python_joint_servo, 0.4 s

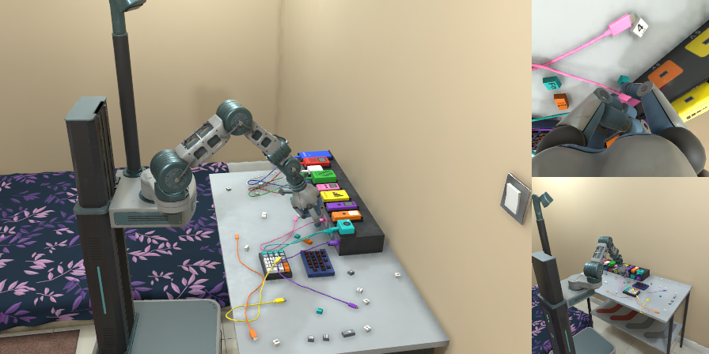R joints 69 -91 48 95 6 12 11, 624 10 40, 43 6 -90, 89 12 44, 0, tips 0 21 128, 14 0 161, 0 -19 95, -15 0 161. Torso joints 580. Base. Camera 322 -1707 1115, 6 89 -46, 100 -6 2
arm.servo_j([1.205, -1.585, 0.833, 1.662, 0.103, 0.204, 0.197])
arm.gripper.move(0.000)
arm.move_thumb(0.000, 0.021, 0.128)
arm.move_index(0.014, 0.000, 0.161)
arm.move_middle(0.000, -0.019, 0.095)
arm.move_ring(-0.015, 0.000, 0.161)
torso.move(0.580)
base.move(0.000, 0.000, 0.000)

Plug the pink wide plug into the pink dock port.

arm.servo_j([1.227, -1.611, 0.846, 1.683, 0.113, 0.114, 0.203])
arm.move_thumb(0.000, 0.027, 0.122)
arm.move_index(-0.003, 0.000, 0.152)
arm.move_middle(0.000, -0.023, 0.098)
arm.move_ring(0.003, 0.000, 0.152)
base.move(0.000, 0.000, 0.001)
